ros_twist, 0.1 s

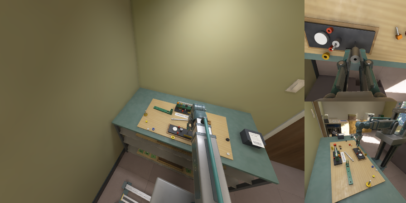R 569 85 119, 0 0 -100, 18 -98 0, 19. Base. Camera 32 201 844, 68 27 -69, 37 -93 0

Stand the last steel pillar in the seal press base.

twist: {linear: {x: -0.001, y: 0.000, z: -0.113}, angular: {x: 0.00, y: 0.00, z: 0.00}}
gripper: {position: 0.000}
cmd_vel: {linear: {x: 0.000, y: 0.000}, angular: {z: 0.00}}
